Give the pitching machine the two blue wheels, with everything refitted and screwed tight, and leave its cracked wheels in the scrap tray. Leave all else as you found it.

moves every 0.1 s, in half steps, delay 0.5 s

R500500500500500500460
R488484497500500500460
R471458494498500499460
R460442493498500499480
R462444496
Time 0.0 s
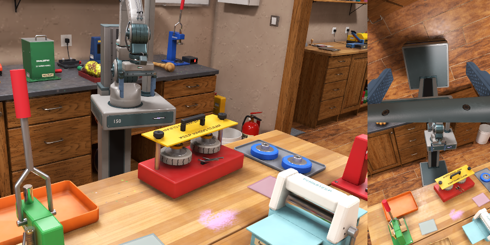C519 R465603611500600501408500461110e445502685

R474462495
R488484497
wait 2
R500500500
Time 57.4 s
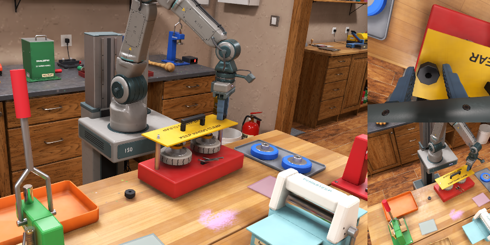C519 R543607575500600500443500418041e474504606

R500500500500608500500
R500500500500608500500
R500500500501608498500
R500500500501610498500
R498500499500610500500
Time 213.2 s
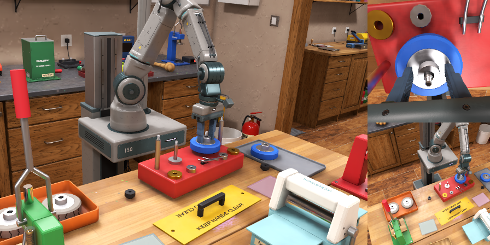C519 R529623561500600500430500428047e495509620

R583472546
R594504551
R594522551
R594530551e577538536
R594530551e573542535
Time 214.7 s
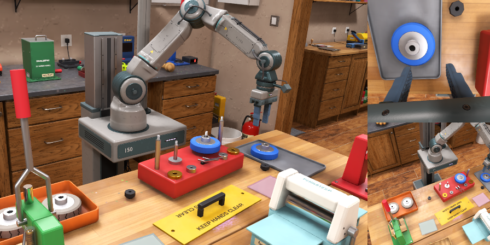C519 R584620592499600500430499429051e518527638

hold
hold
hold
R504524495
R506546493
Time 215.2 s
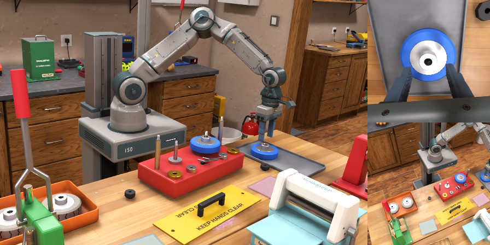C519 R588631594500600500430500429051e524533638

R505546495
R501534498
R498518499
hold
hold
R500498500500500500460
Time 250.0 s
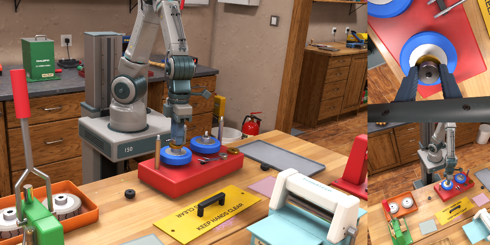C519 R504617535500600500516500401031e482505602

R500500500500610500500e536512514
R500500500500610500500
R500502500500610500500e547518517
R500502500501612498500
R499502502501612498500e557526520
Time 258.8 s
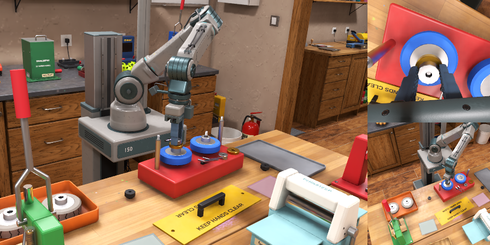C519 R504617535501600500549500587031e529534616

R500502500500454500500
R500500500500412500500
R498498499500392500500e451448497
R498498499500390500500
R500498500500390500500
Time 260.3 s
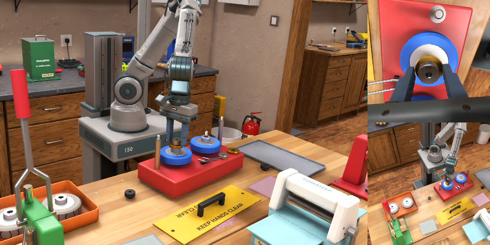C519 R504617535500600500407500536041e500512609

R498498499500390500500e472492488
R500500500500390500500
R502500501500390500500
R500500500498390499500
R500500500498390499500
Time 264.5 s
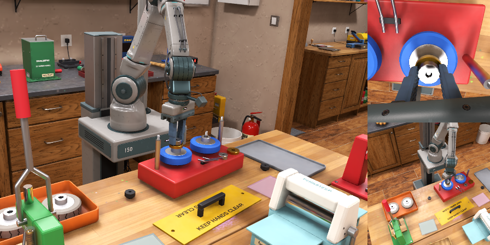C519 R504617535500600500427500431030e488507605

R500500500500558500500e528512512
R500502500500558500500
R500502500500560500500
R500502500500560500500
R500502500500560500500e534516513
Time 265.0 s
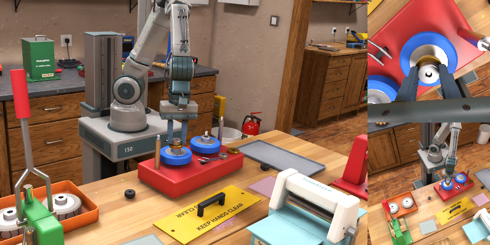C519 R504617535500600500400500491030e495509607

R500502500500560500500
R499502502500560500500
R499502502500560500500
R499502502500560500500e540524511
R499502502500558500500
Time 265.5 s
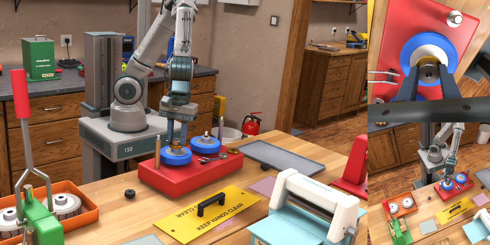C519 R504617535500600500411500545030e503513610

R500500500500494500500
hold
hold
hold
hold
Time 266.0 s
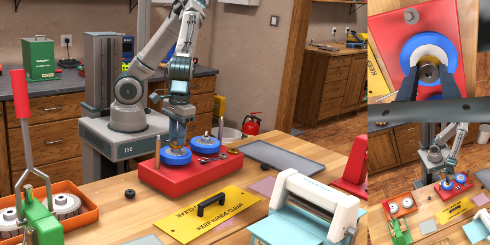C519 R504617535500600500447500585031e512519613

R498500499499522502500
R498500499499546502500
R498500499499558502500
R498500499500558500500
R498500499500554500500
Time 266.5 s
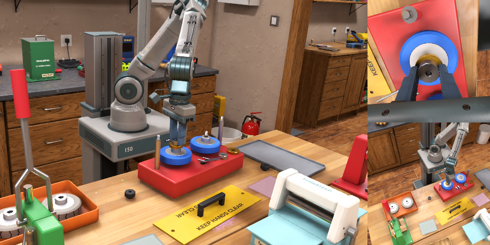C519 R505617536501600500441500581030e510517613

R499500502500548500514
R499500502500528500500
hold
R498500501500502500500
hold
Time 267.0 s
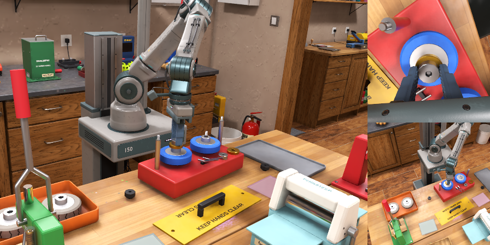C519 R504617535500600500478500598032e517523614

hold
R500498500500498500514
R504480501500494500500
R509464505500486500500
R518468509500476500500e485490523
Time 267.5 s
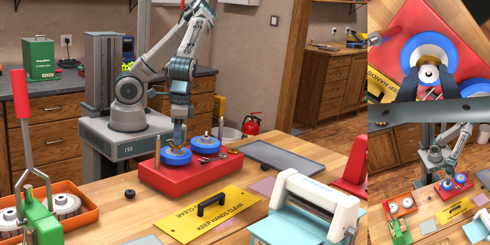C519 R504617535500600500496500600044e519524615

R527482514500468500500e487490523
R535490516500464500500
R536494518500462500500
R535496518500462500500
R535496518500462500500
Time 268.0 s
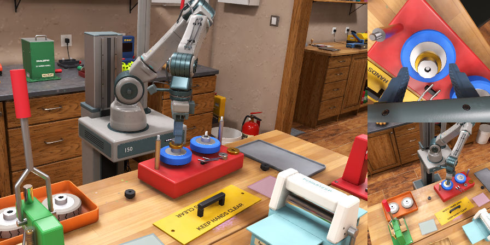C519 R505612536500600500489500599060e516522618

R535496518500462500500
R535496518500464500500
R535498518500464500500
R536498518502464501500
R535498518502464501500
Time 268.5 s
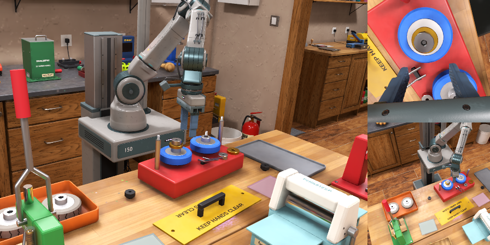C519 R515610541500600500456500590060e512519623

R535498518500464500500e490496508
R535498518501462498500e492496508
R535498518500462500500e490494506
R535498518500464500500e491494504
R535498518500464500500
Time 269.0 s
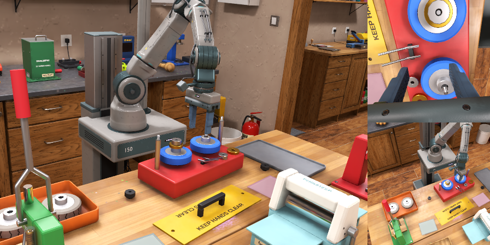C519 R524609546499600500427499569060e508516625

R535498518500464500500
R535498518500464500500
R535500518500462500500
R535502518500462500500
R535506518502464501500
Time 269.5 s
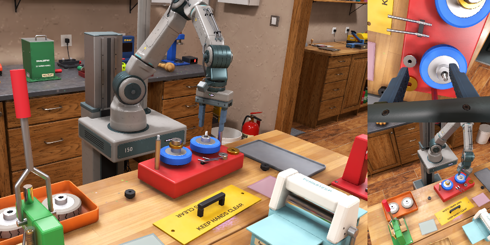C519 R533609551500600500408500540060e506515627

R533510517502464501500
R531518517501464498500
R527522514501464498500
R523526513500464500500
R520530510500462500500e518510497
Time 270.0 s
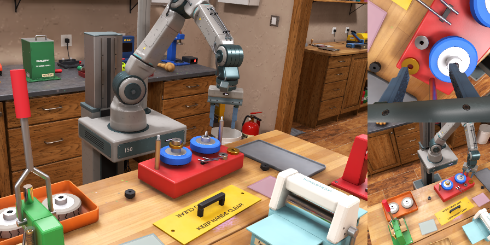C519 R543609556499600499400499505060e505515626

R516534509500462500500
R511538505500464500500
R508538502500464500500
R503534503500466500500
R501528502500474500500
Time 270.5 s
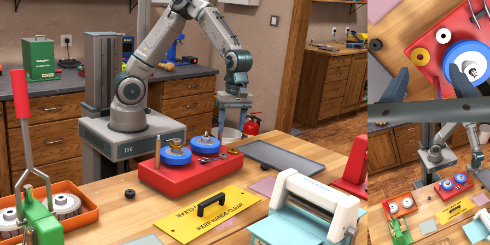C519 R550614560500600500404500471060e508516625

R500520500500482500500
R500510500500490500500
hold
hold
hold
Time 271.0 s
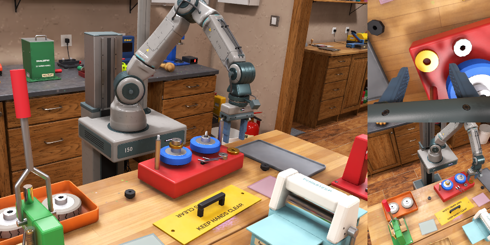C519 R553624561499600500419499441060e511518621

R502518499501500498500
R504536499
R504538501
R500526500
R498514501
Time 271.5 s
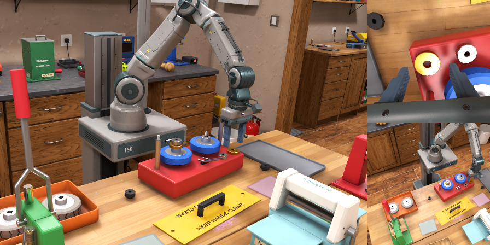C519 R553626561499600500423499436060e511518621

hold
hold
R500500500500500500460
R500500500500500500460
R500500500500500500460
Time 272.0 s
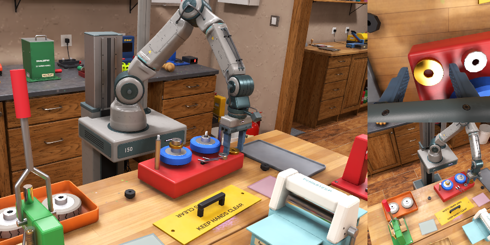C519 R553634561500600500423500436060e515521619

R501500498500500500490
R500498500500500500490
R500486500500500500490
R500474500
R500470500
R498474499e491494510
R500484500
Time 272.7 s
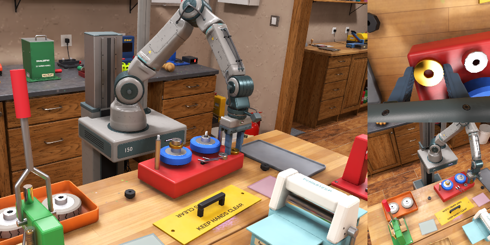C519 R553634561500600500423500436043e515521619

R500494500
hold
hold
R496468501
R487438501500498500500
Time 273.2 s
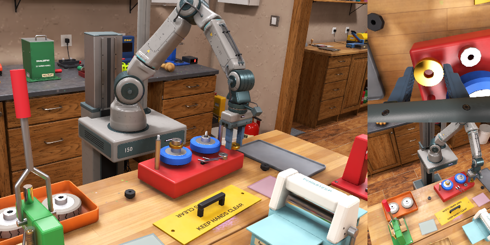C519 R553628561500600500423500436043e512519621

R463422500
R438426500500498500500
R415448501500496500500
R404474501
R421500499499498502500e438476493
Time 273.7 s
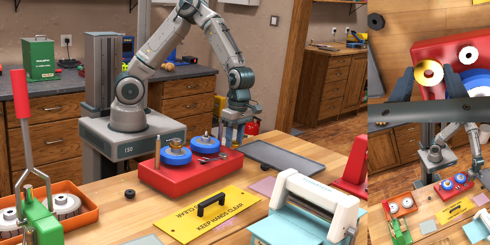C519 R553623561500600500423500436043e508516621

R448516500
R477514502
R492504500
hold
hold
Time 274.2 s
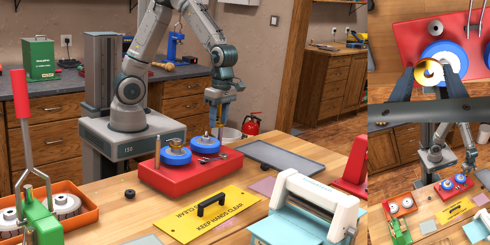C519 R533610561501600500425501434043e485505619

R502512501
R500524500
R500528500
R501526498
R500524500
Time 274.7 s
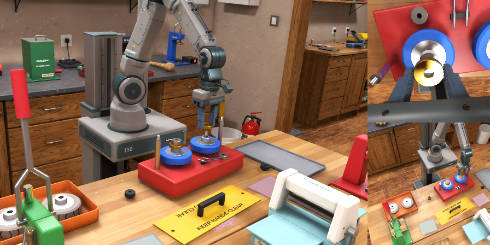C519 R529612561500600500425500434043e484505619

R500522500
hold
R498504501
hold
hold
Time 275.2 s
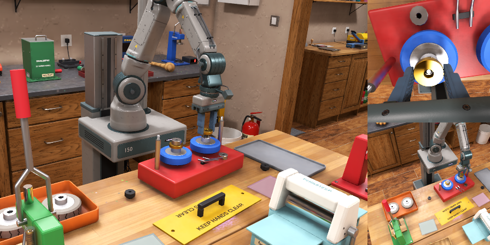C519 R529618561500600500425500434043e490507619

R500500500500500500500
hold
hold
hold
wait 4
R500500500500500500515
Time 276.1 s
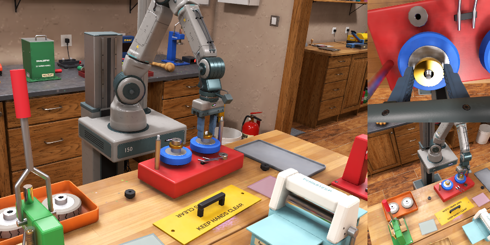C519 R529620561500600500425500434043e491507619

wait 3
R500494500500498500490
R500472500500494500500
R505452495500490500500
R520460481500478500500
R539484465500468500500
R549510457499464502500
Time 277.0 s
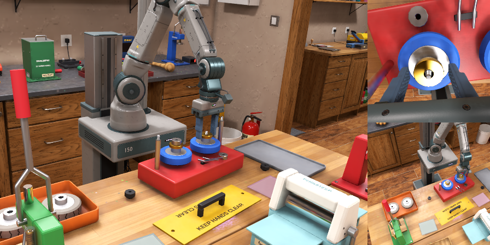C519 R529620561500600500426500433056e490507619

R547526457500464500500
R539540463500464500500
R531548469500466500500
R521544483500472500500
R508534492500482500500e526516488
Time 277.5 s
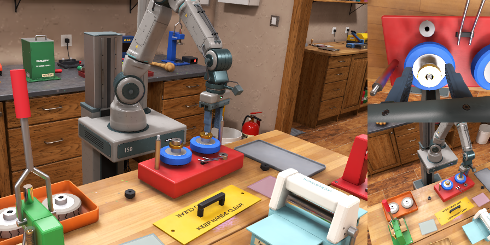C519 R536614555500600500443500418048e494508616

R502518499501490498500e513508497
R500506500
hold
hold
R500508500498510499500
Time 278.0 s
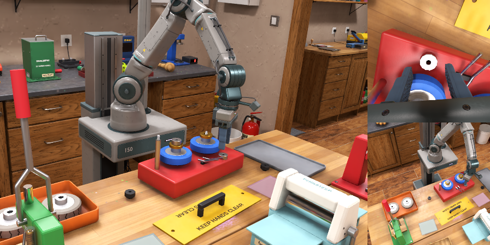C519 R544624548500600500467500406048e506515610

R500516500498518499500
R499522502500522500500
R499526502500524500500
R500528500500516500500
R500526500500508500500
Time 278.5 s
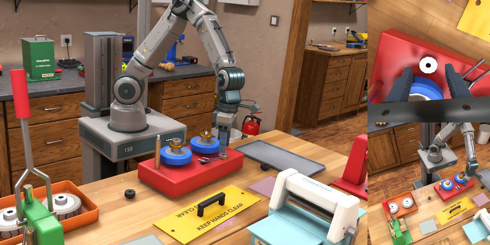C519 R544626548500600500466500406048e507516610

R498516499
hold
hold
R500498500500500500460
R500500500500500500460
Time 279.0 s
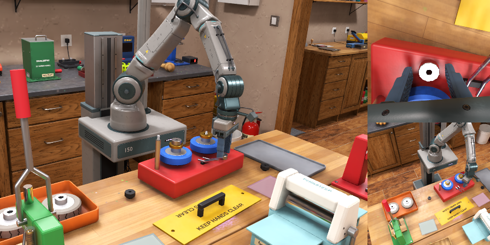C519 R544633548500600500451500413048e512519609

R500500500500498500464
hold
R500498500500500500500
R500486500
R500474500
R500470500
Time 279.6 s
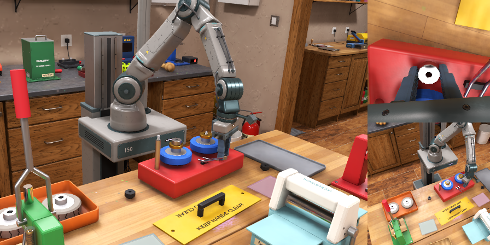C519 R543633548500600500451500413031e512519609

R500474500
R500484500
hold
hold
hold
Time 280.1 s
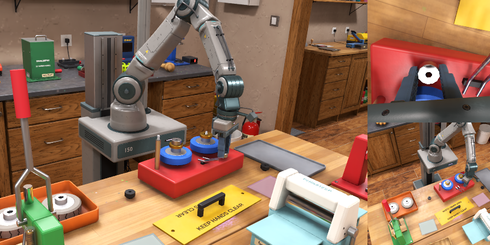C519 R543630548500600500451500413031e509517610

R500492500500490500500
R500482500500480500500
R498474499500472500500
R496470501500466500500
R495468503500462500500e479486502
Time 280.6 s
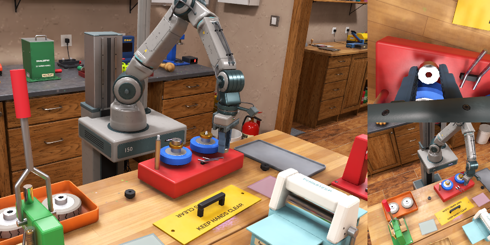C519 R544627549500600500451500413031e508517610

R496468505500462500500e478488504
R495470505499462502500
R492470506499462502500
R490470508500462500500
R489472509500462500500
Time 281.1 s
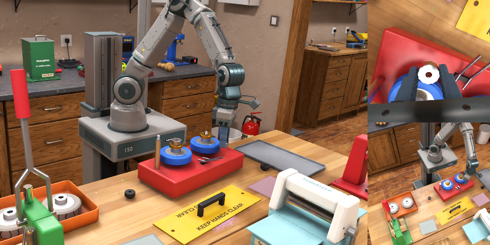C519 R543620549500600500477500403031e503513610

R487474511500462500500
R484476514500462500500
R481480516500462500500
R481482516501462502500
R481484517501462502500
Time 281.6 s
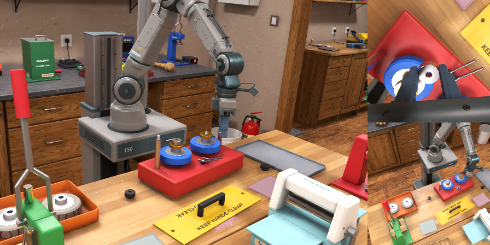C519 R541612551500600500513500401031e494509610

R479484517500462500500
R476484518500462500500
R479486517500462500500
R481488517500464500500
R481486516500466500500
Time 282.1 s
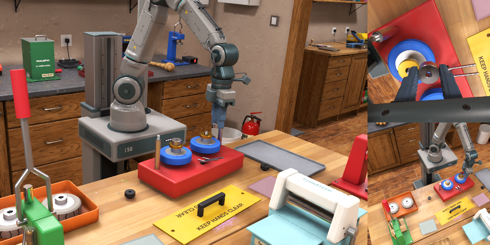C519 R536607555499600500548500412031e484505611

R484488514500472500500
R489492509500482500500
R495496505500492500500
hold
R500500500
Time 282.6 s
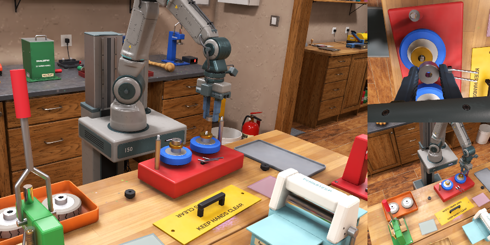C519 R530603560500600500575500434031e473502611

hold
R500504500
R500528500500498500500
R502552501
R502554501
R500544500
R498530499500500500500
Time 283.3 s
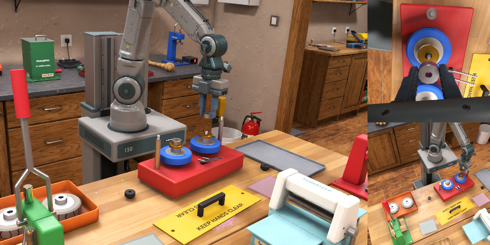C519 R529603561500600500580500441031e470502612

R500522500
hold
R500504500
hold
hold
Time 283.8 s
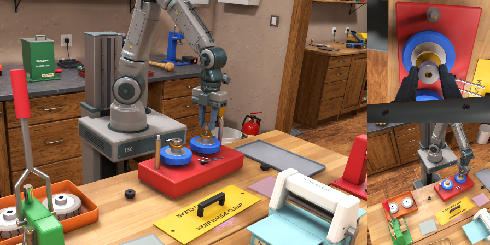C519 R529614561500600500581500441031e479504610

R500502500500542500500e508502508
R500502500500586500500
R500502500500602500500
R500502500501602498500
R500502500501604498500e511502513
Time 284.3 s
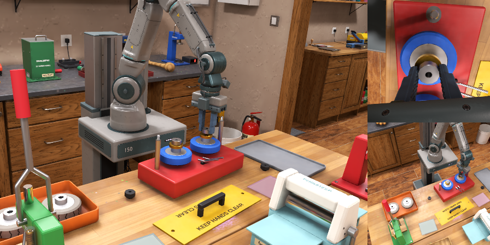C519 R529616561500600500581500441031e480504610

R500502500500604500500
R500502500500604500500
R500502500500604500500
R500502500500604500500e520506518
R500502500500602500500
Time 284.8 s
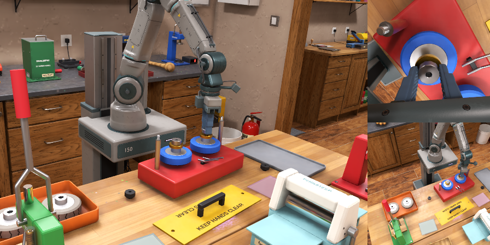C519 R529616561500600500506500400031e482504613

R500502500500602500500
R500502500501604498500e527508524
R500502500501604498500
R500502500500604500500
R500502500500604500500e538520535
